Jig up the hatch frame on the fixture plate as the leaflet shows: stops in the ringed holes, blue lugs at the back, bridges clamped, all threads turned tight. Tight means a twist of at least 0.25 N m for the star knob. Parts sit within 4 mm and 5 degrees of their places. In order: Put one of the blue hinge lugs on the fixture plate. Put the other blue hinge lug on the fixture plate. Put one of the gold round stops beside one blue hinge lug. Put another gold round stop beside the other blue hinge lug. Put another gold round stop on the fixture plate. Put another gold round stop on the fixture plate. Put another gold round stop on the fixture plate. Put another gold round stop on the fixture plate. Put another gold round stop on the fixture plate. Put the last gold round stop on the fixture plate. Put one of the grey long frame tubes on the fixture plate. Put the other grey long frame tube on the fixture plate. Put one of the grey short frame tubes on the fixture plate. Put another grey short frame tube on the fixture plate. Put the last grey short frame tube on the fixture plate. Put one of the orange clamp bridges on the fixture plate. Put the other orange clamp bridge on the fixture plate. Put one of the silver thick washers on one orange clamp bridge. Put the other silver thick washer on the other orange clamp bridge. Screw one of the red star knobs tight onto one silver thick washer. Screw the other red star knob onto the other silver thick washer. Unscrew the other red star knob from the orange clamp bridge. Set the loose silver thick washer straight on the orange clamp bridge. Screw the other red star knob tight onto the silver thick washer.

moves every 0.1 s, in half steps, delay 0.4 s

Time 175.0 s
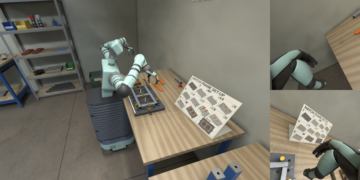C533 R523632481500600499590499457045t513510604i518568605m503568605e470615428 L474632664500600500418500443045t513490604i517433605m503431605e388610675

B501491478
B501486466
B501482454
B500478445
B500475437
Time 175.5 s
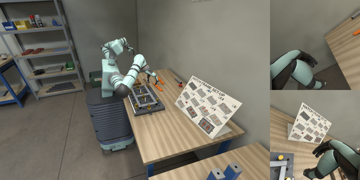C533 R521632476501600499589499454045t513510604i518568605m503568605e466615425 L479633660500600499416500446045t513490604i517433605m503431605e393610674

B501472431
B501471427
B500470425
B500470425
B500471426
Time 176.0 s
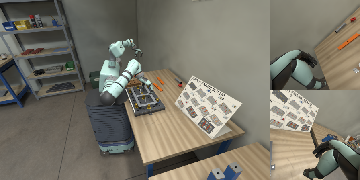C533 R505632441500600499576499435045t513510604i518568605m503568605e441615403 L504632630500600499406500466045t513490604i517433605m503431605e423610663

B500472430
R497496502 B500474437
B501478444
B501482453
B500486464
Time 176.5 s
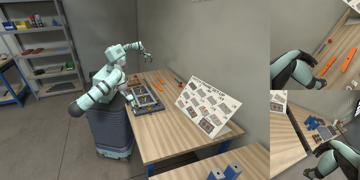C533 R474632402500600500555500417045t513510604i518568605m503568605e402615385 L526632585500600500400500493045t513490604i517433605m503431605e458610639

B500490476
B501495488
hold
hold
hold
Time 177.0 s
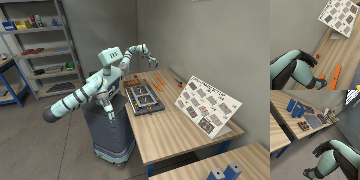C533 R452632385500600500541500409045t513510604i518568605m503568605e378615380 L533632556500600500400500509045t513490604i517433605m503431605e474610622

hold
hold
hold
hold
hold
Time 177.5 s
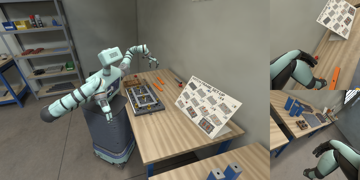C533 R451632385500600499540499409045t513510604i518568605m503568605e377615380 L533632556500600500401500510045t513490604i517433605m503431605e475610621

L512506509500498500500t500497500i500502500m500503500
L527516519500496500500t500492500i500504500m500502500
L548530532500492500500t500497500i500502500
L571544545499488498500t500492499i500505499m500503499
L582550552501488497500t500502500i501499500m500501500
L586554555502488499500
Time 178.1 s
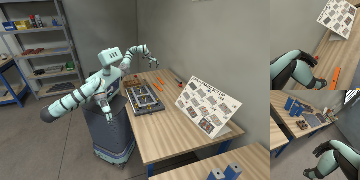C533 R451632385500600499541499409045t513510604i518568605m503568605e377615380 L535634557500600500400500509043t513489604i517433605m503433605e475610621

L586554555501486497500
L586554555501486497500i500499500
L588554554501486497500
L588554554501486497500
L588554554501486497500
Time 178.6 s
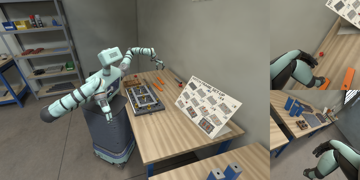C533 R451632385500600499541499409045t513510604i518568605m503568605e377615380 L556647570498600499400498498038t513486604i518435605m503434605e479610620

L589554555501486497500
L589554555502486496500
L586554555502486496500
L586554555501486497500
L585554553501486497500e574532449
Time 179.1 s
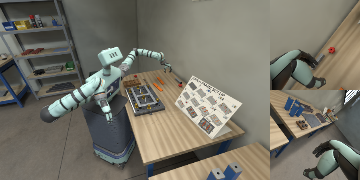C533 R451632385500600499541499409045t513510604i518568605m503568605e377615380 L581663585498600499401498486040t513487604i518434605m503434605e494612614

L576552545502488496500
L561544535502490495500
L536534523
L516518512
L504506502501498497500
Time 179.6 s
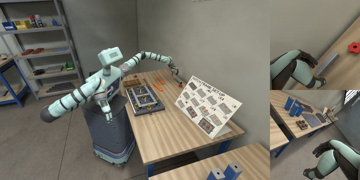C533 R452632385500600499541499409045t513510604i518568605m503568605e377615380 L605679599498600499404498473040t513487604i518434605m503434605e513620603

hold
L499496498502500499500
hold
L497498499
L496506498
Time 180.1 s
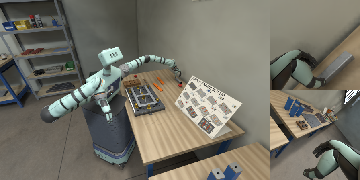C533 R451632385500600499541499409045t513510604i518568605m503568605e377615380 L612686604500600499405500469040t513487604i518434605m503434605e517625598

L494516494
L494528494
L494536497t500497500i500503500m500503500
L495530498t500495500i500505500m500505500
L497520499m500505500
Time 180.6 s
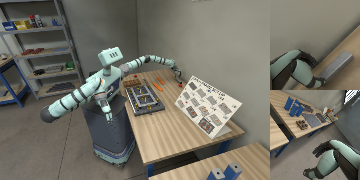C533 R451632385500600499541499409045t513510604i518568605m503568605e377615380 L612688603500600500405500469040t513487604i518434605m503434605e518626598

L497510499t500495500i500505500m500505500
Lt500496500i500505500m500505500
Lt500496500m500505500
Lt500496500i500505500m500505500
Lt500496500i500505500m500501500
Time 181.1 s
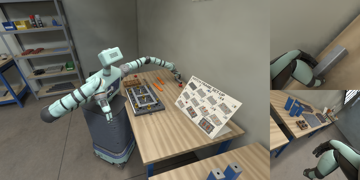C533 R452632385500600499541499409045t513510604i518568605m503568605e377615380 L612696603500600500405500469031t513483604i518439605m503439605e519629598

Lt500501500i500505500
Lt500493498i500504499m500503499
Lt502479493i499512495m501509497
Lt504466485i499520491m501512495
Lt504465483i499522490m501512494
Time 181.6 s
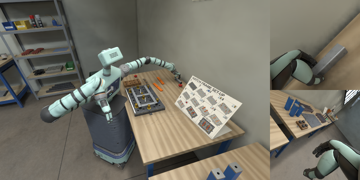C533 R452632385500600499541499409045t513510604i518568605m503568605e377615380 L612696603500600500405500469023t513480605i518445606m503443606e519629598

Lt504465484m500513495
hold
L496494498
L496494498t504465483
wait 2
L497482499
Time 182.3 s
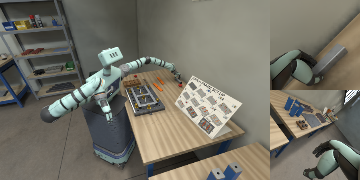C533 R452632385500600499541499409045t513510604i518568605m503568605e377615380 L611696602500600500405500469019t513477604i518446605m503445605e519629598

L497468499
L496448498
L496430498
L492424493500504500500
L480434486500512500500
L463458468500526500500
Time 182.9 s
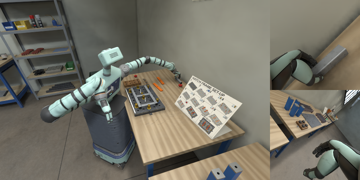C533 R452632385500600499540499409045t513510604i518568605m503568605e377615380 L612692602500600500405500469019t513477604i518446605m503445605e517626599

L447482454500538500500
L434498443498548501500
L427506436498552501500
L427508436498552501500
L432508440498550501500
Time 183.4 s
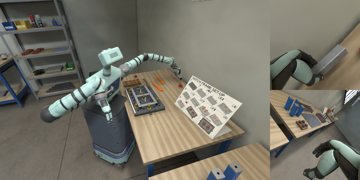C533 R452632385500600499540499409045t513510604i518568605m503568605e377615380 L606678597500600501401500483019t513477604i518446605m503445605e509619606

L447506454498538501500
L465504471498524501500
L482500485497512502500
hold
hold
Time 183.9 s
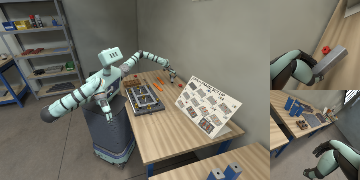C533 R451632385500600499540499409045t513510604i518568605m503568605e377615380 L588680581501600501404501529019t513477604i518446605m503445605e499615612

hold
hold
hold
hold
L497496499
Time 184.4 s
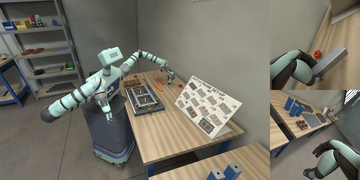C533 R452632385500600499541499409045t513510604i518568605m503568605e377615380 L585681578500600500407500536019t513477604i518446605m503445605e498615613

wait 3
B499498504
B497491516
B494482532
B490473547
B488467558
B488464564
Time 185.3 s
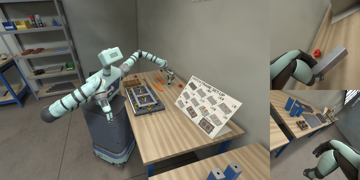C533 R454632385500600499542499409045t513510604i518568605m503568605e378615378 L583682581500600500406500534019t513477604i518446605m503445605e495615613

B488463564
B489466560
B490471551
B492478539
B496488522
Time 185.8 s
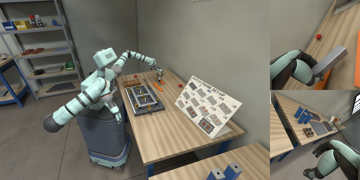C533 R466632382500600499561499421045t513510604i518568605m503568605e395615360 L550681602501600500401501513019t513477604i518446605m503445605e458615615

hold
hold
hold
Lt505466483m501513494
hold
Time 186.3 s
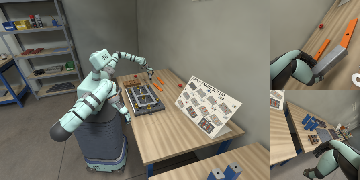C533 R474632382500600500570500429045t513510604i518568605m503568605e407615352 L531681610501600500400501501019t513477604i518446605m503445605e438615612

hold
hold
hold
hold
hold
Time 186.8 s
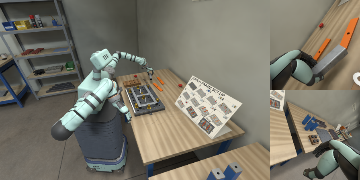C533 R474632383500600499570499429045t513510604i518568605m503568605e406615352 L531681611501600500400501501018t513477604i518446605m503446605e438615612

L490484487500508500500
L484472472500518500500
L474458455500532500500
L465446437500544500500
L458444425500552500500
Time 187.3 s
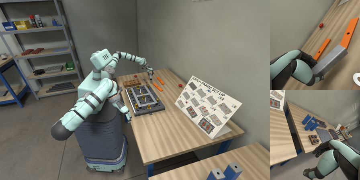C533 R474632383500600499570499429045t513510604i518568605m503568605e406615352 L531681610500600500400500504018t514477604i518446605m503446605e437615612

L455450417498556501500
L453466412498556501500
L451482408498556501500
L449494405498556501500
L449500405498556501500
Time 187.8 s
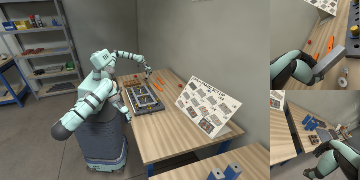C533 R474632383500600499570499429045t513510604i518568605m503568605e406615352 L522669593500600501410500544018t514477604i518446605m503446605e430611613

L450508407498556501500
L451518408498556501500
L456526422498548501500
L465528437498538501500
L477522460499526503500
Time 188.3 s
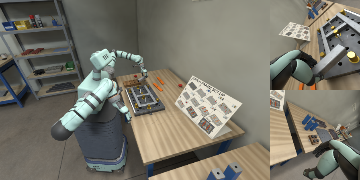C533 R474632383500600499570499429045t513510604i518568605m503568605e406615352 L509669567501600501444500583018t514477604i518446605m503446605e430611612

L486516480499512503500
L494506494498504501500
L497498499
hold
hold
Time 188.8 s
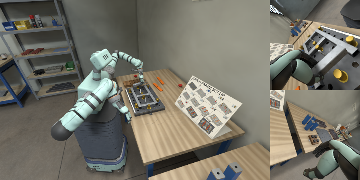C533 R474632383500600499570499429045t513510604i518568605m503568605e406615352 L501676553500600500472500596018t514477604i518446605m503446605e437613612

hold
hold
L498496501
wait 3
L496504498502504499500
L497512495502506496500
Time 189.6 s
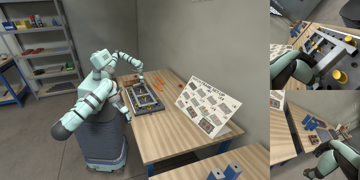C533 R474632383500600499570499429045t513510604i518568605m503568605e406615352 L501676553500600500472500596018t514477604i518446605m503446605e437613612

L498516497
L496516498
L495510498
L493504499499500503500t503466484
L495506498497500511500
L500514500496500518500
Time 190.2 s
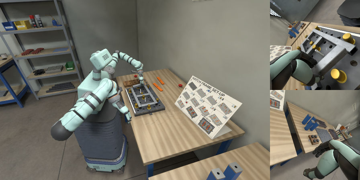C533 R474632383500600499570499429045t513510604i518568605m503568605e406615352 L501680552502600501475500597018t514477604i518446605m503446605e438614612

L504520502497500515500
L503520501498500508500
L500514500
L497510499
hold
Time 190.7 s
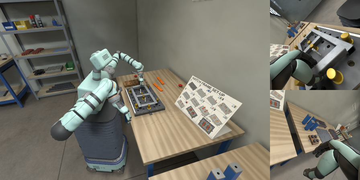C533 R474632383500600499570499429045t513510604i518568605m503568605e406615352 L501684552493600499475500597018t513477604i518446605m503446605e442616612

hold
hold
L500498500t501481494i499512496m500506498
Lt500501500i500501500m500501500
L497496499i500499500m500499500
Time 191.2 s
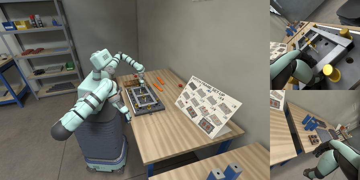C533 R474632383500600499570499429045t513510604i518568605m503568605e406615352 L501688552491600498475500597018t513477604i518446605m503446605e444617612

Lt500501500i500498500m500498500
Lt500501500i500498500m500498500
L498494501t500501500i500497500m500497500
L498484501t500506500i500493500m500494500
L497470499t500503500i500497500m500497500
